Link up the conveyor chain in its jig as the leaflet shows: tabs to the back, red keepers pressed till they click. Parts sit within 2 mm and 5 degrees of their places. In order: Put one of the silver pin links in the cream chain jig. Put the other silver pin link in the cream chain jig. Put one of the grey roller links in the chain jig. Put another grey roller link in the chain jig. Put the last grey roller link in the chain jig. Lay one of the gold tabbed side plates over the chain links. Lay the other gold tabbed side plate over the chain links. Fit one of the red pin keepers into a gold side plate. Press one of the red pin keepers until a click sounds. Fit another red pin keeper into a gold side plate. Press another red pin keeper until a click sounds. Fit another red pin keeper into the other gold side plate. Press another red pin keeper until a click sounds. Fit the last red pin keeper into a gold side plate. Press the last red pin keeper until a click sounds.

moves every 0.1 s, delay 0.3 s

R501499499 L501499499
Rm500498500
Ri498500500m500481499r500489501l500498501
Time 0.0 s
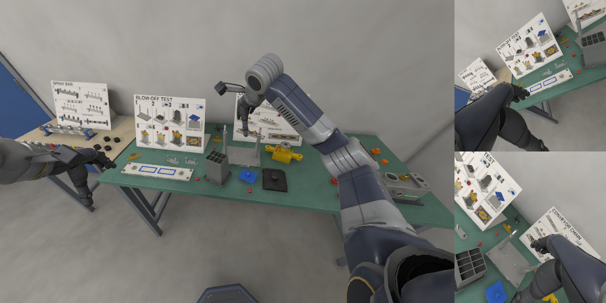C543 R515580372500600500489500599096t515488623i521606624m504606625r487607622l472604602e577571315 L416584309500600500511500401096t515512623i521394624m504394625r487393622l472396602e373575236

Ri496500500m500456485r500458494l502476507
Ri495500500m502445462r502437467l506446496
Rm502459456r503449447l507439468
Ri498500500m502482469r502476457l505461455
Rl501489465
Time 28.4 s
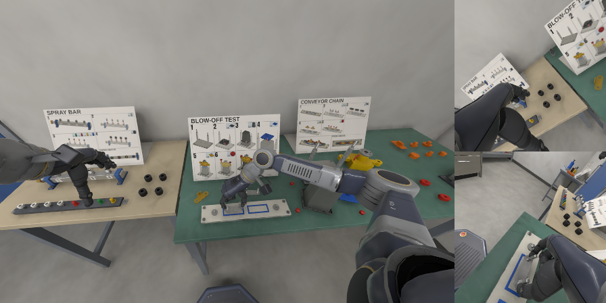C543 R506641322504599485401502487036t515511624i515580625m506545562r490542556l478542551e598584300 L416584309500600500511500401096t515512623i521394624m504394625r487393622l472396602e373575236

R501501499500501500500
R502504498499501500500
R502505498499501500500
R501503499
R500502500
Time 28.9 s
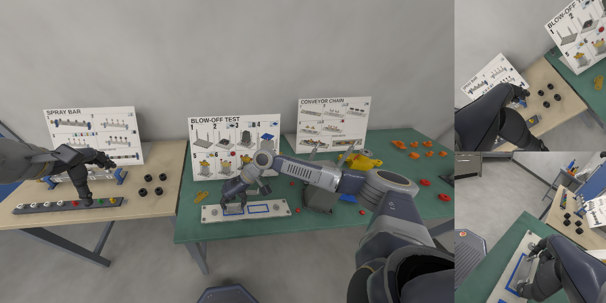C543 R506642322504599485401503488036t515511624i515580625m506545562r490542556l478542551e598584300 L416584309500600500511500401096t515512623i521394624m504394625r487393622l472396602e373575236

R500502500
R500502500
R499501500500500501500
hold
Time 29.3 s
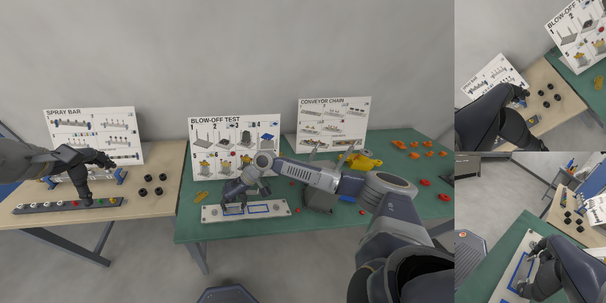C543 R506643322504599484401502489036t515511624i515580625m506545562r490542556l478542551e598585300 L416584309500600500511500401096t515512623i521394624m504394625r487393622l472396602e373575236

R500500500500501502500
R500501499
R500501498500500501500
R501501498500500501500t500506500i500494500
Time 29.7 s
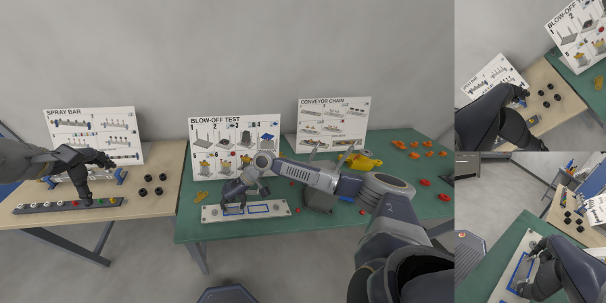C543 R506644322503599484401502489036t515511624i515580625m506545562r490542556l478542551e597586300 L416584309500600500511500401096t515512623i521394624m504394625r487393622l472396602e373575236

Rt500501500i500501500
Rt500498500i500501500
Rt500497500i500503500
Rt500496500i500503500
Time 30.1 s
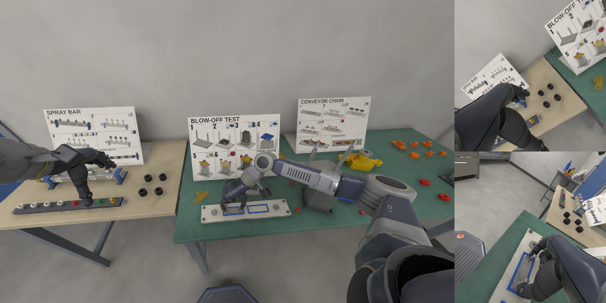C543 R506645322501599484401500489036t515511624i515580626m506545562r490542556l478542551e598587299 L416584309500600500511500401096t515512623i521394624m504394625r487393622l472396602e373575236

Rt500496500i500506500m500499503r500499502l500499501
Rt500498500m500499507r500497503l501497503
R501494498m500499509r500499506l501498505
R501484498m500499507r500499504l500499503
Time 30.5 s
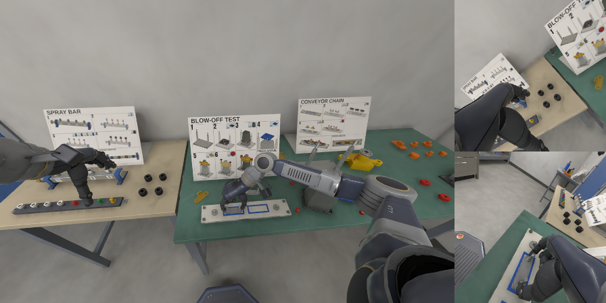C543 R506645322501599484401499489041t515508624i515583626m506545562r490542556l478542551e598587299 L416584309500600500511500401096t515512623i521394624m504394625r487393622l472396602e373575236

R502473500t500501500m500500505r500500503l500500502e503485503
R503464502r500500502l500500502e504480504
R510469510t500499500i500502500r500500502e505485501
R522487523502501500500t500498500m500500501r500500502e507493496
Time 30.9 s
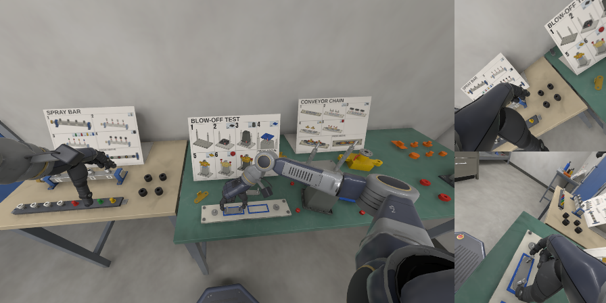C543 R506642322501599484401499489045t515506624i515587626m506543571r490540561l479539555e599586299 L416584309500600500511500401096t515512623i521394624m504394625r487393622l472396602e373575236

R530502532504503501500r500500502l500500502e508501492
R531510533506505501500r500500502e509504490
R529513530507507500500
R526512526508507499500r500500501l501500501
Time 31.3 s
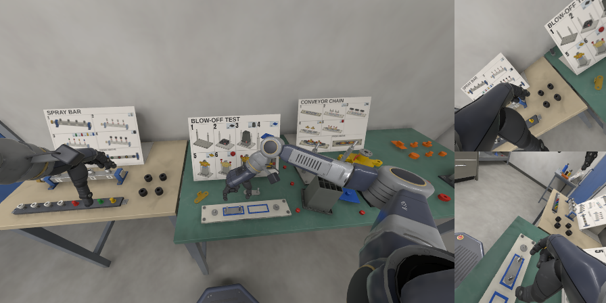C543 R511631327501599486400500490046t515505624i515589626m506543574r490540564l478539557e601580299 L416584309500600500511500401096t515512623i521394624m504394625r487393622l472396602e373575236

R521509521507506499500
R515506516505504500500
R510504510503502500500
hold
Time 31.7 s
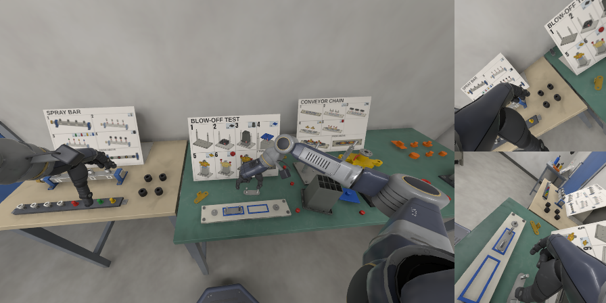C543 R523636341500600495400500499047t515504624i515589626m506543574r490540566l478539559e605582294 L416584309500600500511500401096t515512623i521394624m504394625r487393622l472396602e373575236

hold
hold
R500506497
R500513495500501500500
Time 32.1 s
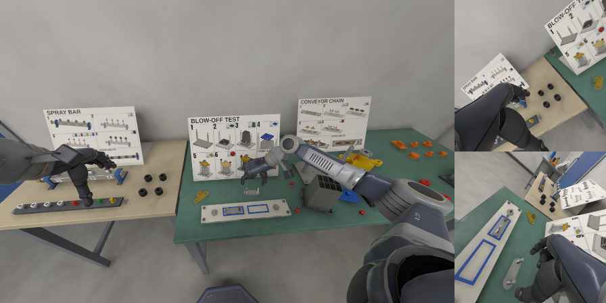C543 R528638346500600500400500503047t515504624i515589626m506543574r490540566l479539559e606584292 L416584309500600500511500401096t515512623i521394624m504394625r487393622l472396602e373575236

R500517494e500506497
R500519495
R500516497
R500511497
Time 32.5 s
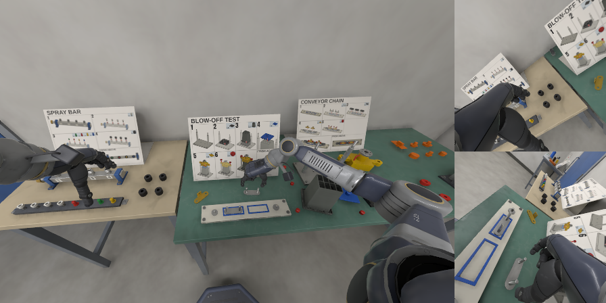C543 R528641346500600500400500504047t515504624i515589626m506543574r490540566l479539559e606585291 L416584309500600500511500401096t515512623i521394624m504394625r487393622l472396602e373575236

R501505498
hold
hold
hold
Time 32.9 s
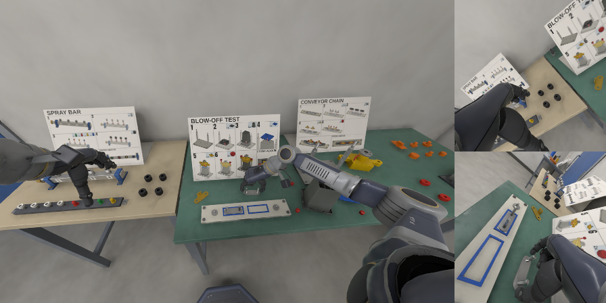C543 R528648344500600500400500504047t515504624i515589626m506543574r490540566l479539559e606588290 L416584309500600500511500401096t515512623i521394624m504394625r487393622l472396602e373575236

R500501500
R500502500
hold
hold
hold
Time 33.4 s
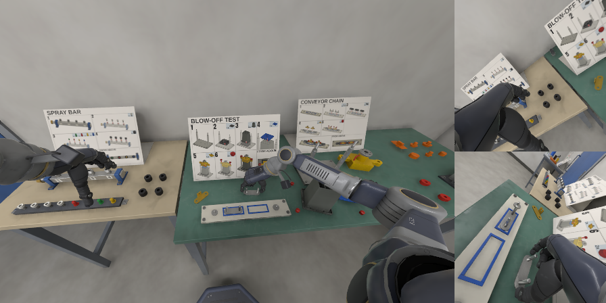C543 R528648344500600500400500504047t515504624i515589626m506543574r490540566l479539559e606589290 L416584309500600500511500401096t515512623i521394624m504394625r487393622l472396602e373575236

Rt500504500i500496500
hold
Rt500504500i500496500
Rt500504500i500496500
Rt500504500i500496500
Rt500504500i500496500
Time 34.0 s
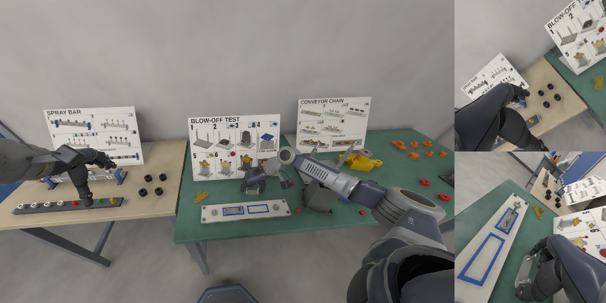C543 R528649344500600500400500504043t515507624i515586626m506543574r490540566l479539559e606589290 L416584309500600500511500401096t515512623i521394624m504394625r487393622l472396602e373575236

Rt500504500i500495500
Rt500501500i500499500
Rt500505500i500495500m500500499r500500499l500500499
Rt501509499i501491499m500500497r500500497l500500497
Rt501511499i501489499
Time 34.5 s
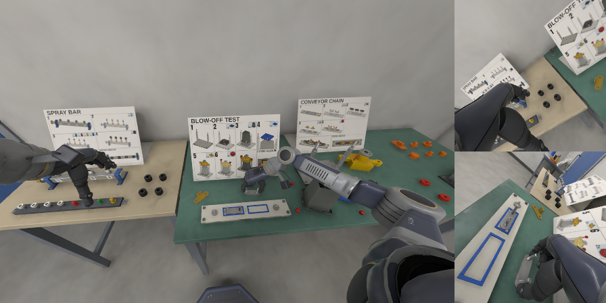C543 R528649344500600500400500504037t515510625i515582626m506543574r490540566l479539559e606589290 L416584309500600500511500401096t515512623i521394624m504394625r487393622l472396602e373575236

Rt501512499i501488499m500500497r500500497
Rt500513499i500488499m500500497r500500497l501501498
Rm500500497l501501498
Rm500500497r500500497l501501498
Rm500500497r500500497l500500498
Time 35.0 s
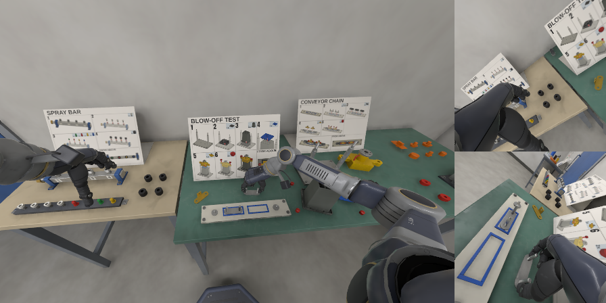C543 R528649344500600500400500504035t515512624i516580626m506543571r490540563l479539556e606589290 L416584309500600500511500401096t515512623i521394624m504394625r487393622l472396602e373575236

hold
Rm500500497r500501497l500500498
hold
R500493499
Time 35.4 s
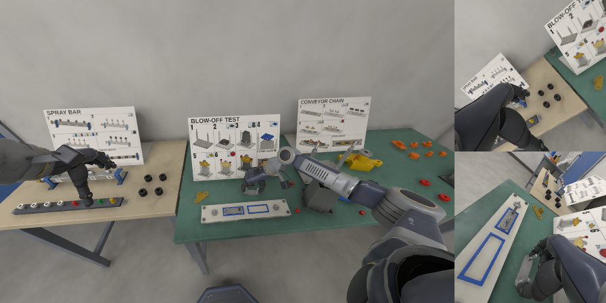C543 R528649344500600500400500504035t515512624i515580625m506543566r490540559l479540553e606589290 L416584309500600500511500401096t515512623i521394624m504394625r487393622l472396602e373575236

R500483499m500501498r499501499l500501499
R501476496
R503475489e508485498
R504479482498497499500m500501499r500502499l500501499
R504486477494494499500
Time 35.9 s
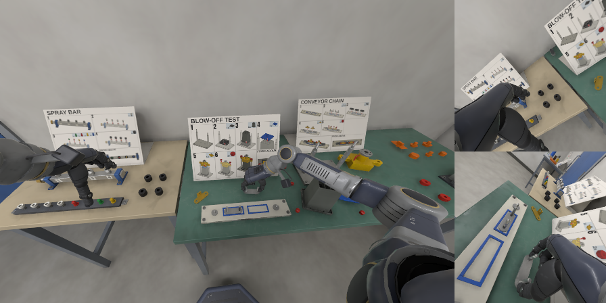C543 R528647344500600500400500504035t515512624i515581625m506543564r490541557l479540552e606588290 L416584309500600500511500401096t515512623i521394624m504394625r487393622l472396602e373575236

R504492476492493499500
R505496475491492498500
R505501474492493498500e501498499
R504507475495495499500e504500494
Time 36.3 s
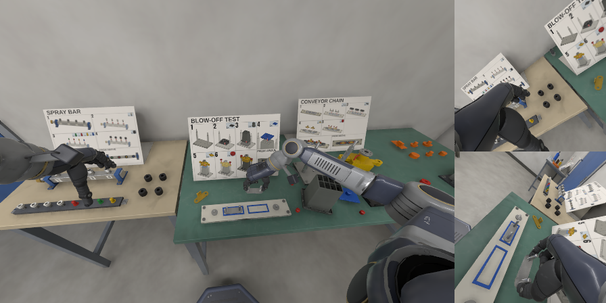C543 R529636337501600496400501499036t515512624i515581625m506545562r490543556l478542551e609582289 L416584309500600500511500401096t515512623i521394624m504394625r487393622l472396602e373575236

R503512481
R502516490
R501514497
hold
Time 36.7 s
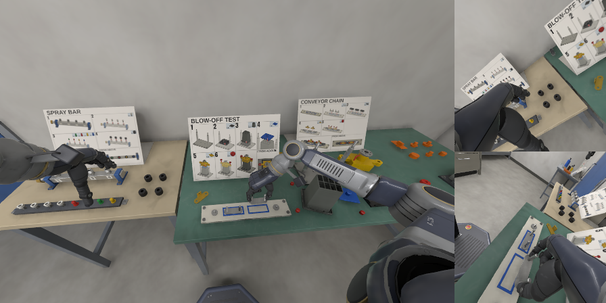C543 R531637326504599486401502489036t515512624i515581625m506545562r490543556l478542550e611582287 L416584309500600500511500401096t515512623i521394624m504394625r487393622l472396602e373575236

hold
R500499499
hold
R501500498
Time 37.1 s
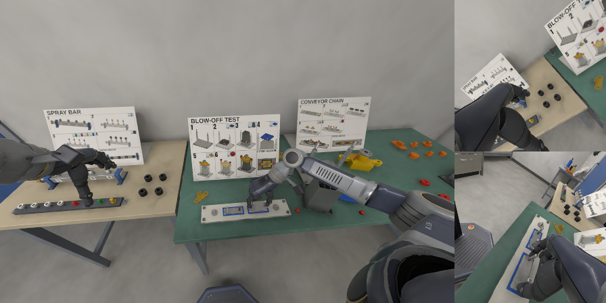C543 R531643324504599485401502489036t515512624i515581625m506545562r490543556l478542550e611585285 L416584309500600500511500401096t515512623i521394624m504394625r487393622l472396602e373575236

R502503498499501499500
R502504498498501499500
R501503499
R500502500
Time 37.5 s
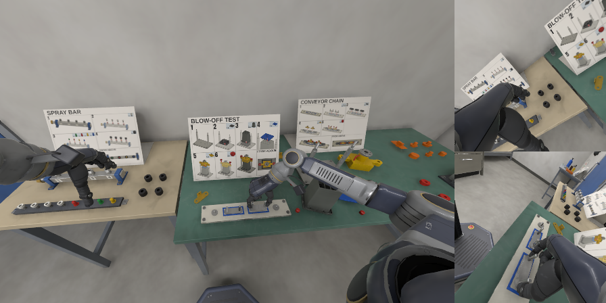C543 R532643324504599485401503489036t515512624i515581625m506545562r490543556l478542550e611585285 L416584309500600500511500401096t515512623i521394624m504394625r487393622l472396602e373575236

R499502500
R499502500
R499501500500501501500
R499501500
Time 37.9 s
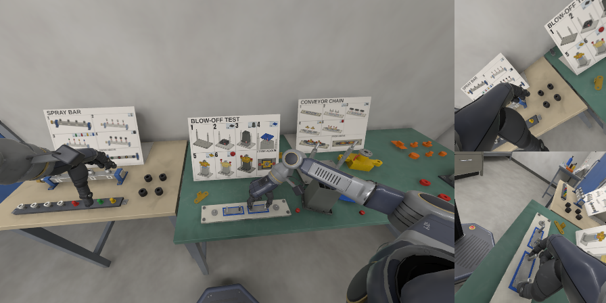C543 R532645324505599484401503490036t515512624i515581625m506545562r490543556l478542550e610586285 L416584309500600500511500401096t515512623i521394624m504394625r487393622l472396602e373575236

R499500500500500502500
R500500499
R500501498t499512499i502488499
R500501498500501501500t500506500i501494500
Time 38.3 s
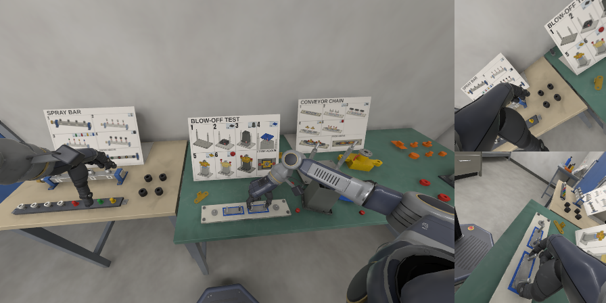C543 R531645324503599483400502491036t515512624i515580625m506545562r490543556l478542550e610587285 L416584309500600500511500401096t515512623i521394624m504394625r487393622l472396602e373575236

R501500498t501500500i499500500
Rt500499500i499502500
Rt500497500i500503500
Rt500496500i500504500
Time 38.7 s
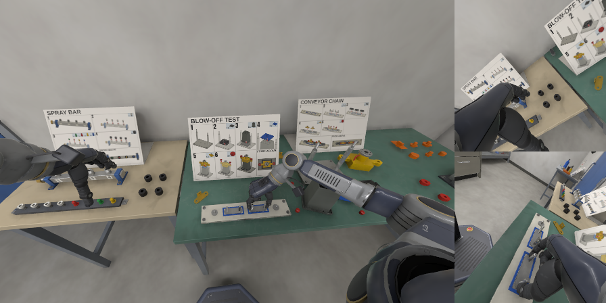C543 R531646324501599483400500491037t515511625i515580626m506545562r490543556l478542550e610588284 L416584309500600500511500401096t515512623i521394624m504394625r487393622l472396602e373575236

Rt500495500i500505500m500499503r500499502l500499501
Rt500498500m500499506r500497503l501498505
Rr500498506l500498504 Lm500501500
Rm500500506r500499504l501498506 Li498500500m500515500r500508501l500501501
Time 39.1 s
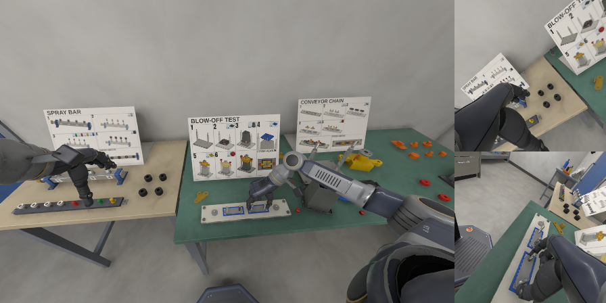C543 R531646324501599483400500491042t515507625i515584626m506545562r490543556l478542551e611588284 L416584309500600500511500401096t515512623i521394624m504394625r487393622l472396602e373575236

Rm500500506 Li496500500m500547485r500538496l502520507
Rr500500502l501500504 Li495500500m501555465r502563471l505552498
Rm500500503r500500502l500500502 Lm502542453r502554450l507562471
Rr500500502 Li498500500m502518464r502526452l505541452
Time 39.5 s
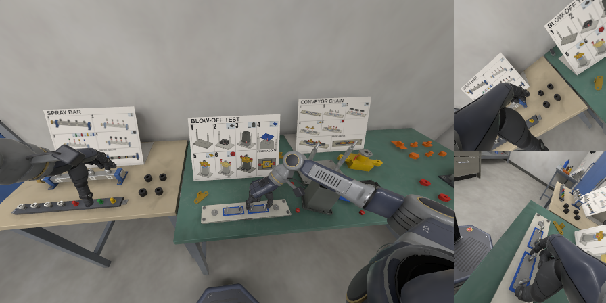C543 R531646324501599483400500491044t515506625i514587626m506544570r490541561l478539556e611588284 L416584309500600500511500401096t515512623i520394624m504404625r488399622l472397603e373575236

Rr500500502l500500501 Lr501505473
Rr500500502 Ll500500485
Rr500500502 Ll501500498
R500493499 Lr500500498l501500498
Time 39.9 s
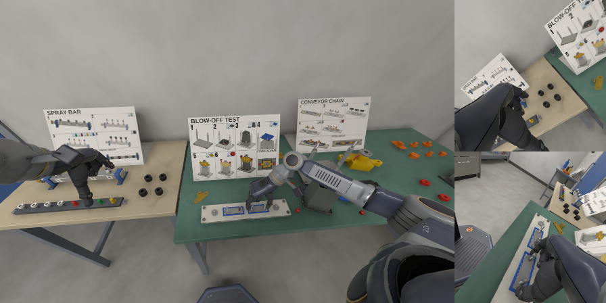C543 R531646324501599483400500491044t515506625i514587626m506544574r490541564l478539559e611588284 L416584309500600500511500401071t515512623i516395624m506456577r489460572l479462570e373575236

R500481499e503488503 Ll500499497
R501470499t500490500i501510500e504482504 Lr500499499l500500498
R501463500t500488500i501513500e503482504 Ll500500499
R500466502e501485505
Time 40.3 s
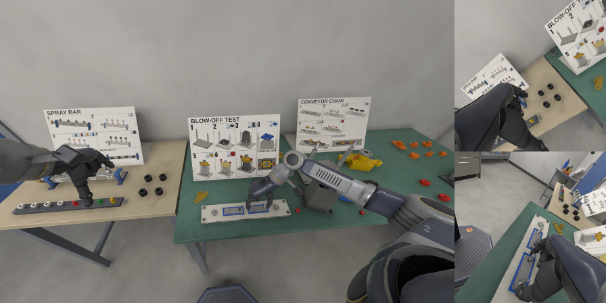C543 R531645324501599483400500491044t515506625i514587626m506544574r490540566l478539560e611588284 L416584309500600500511500401072t515512623i515394624m506457575r490460567l479461562e373575236

R499477506500502500500e499489506
R499485509501506500500e500492503
R500487509502511500500e503493498
R500488509503514500500e506492494
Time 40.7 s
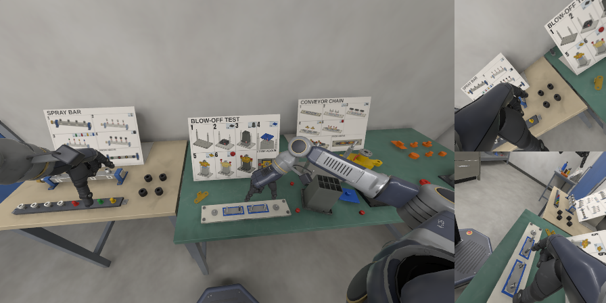C543 R531629325501599484400500492063t515494625i515600625m506544574r490541566l478539560e612580286 L416584309500600500511500401072t515512623i515394624m506457575r490460566l479461560e373575236

R500489510503516500500
R500489511503517500500
R500490511503517500500
R499491511503517499500
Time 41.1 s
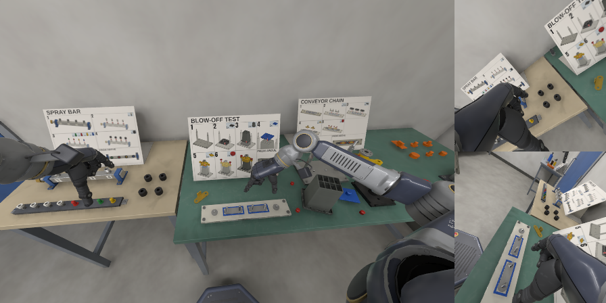C543 R531623329499599487400500509063t515494625i515600626m506544574r490541566l478539560e614576285 L416584309500600500511500401072t515512623i515394624m506457575r490460566l479461560e373575236

R499491511503518499500e503484498
R499490511503518499500
R500490511503517499500
R499491512503517499500
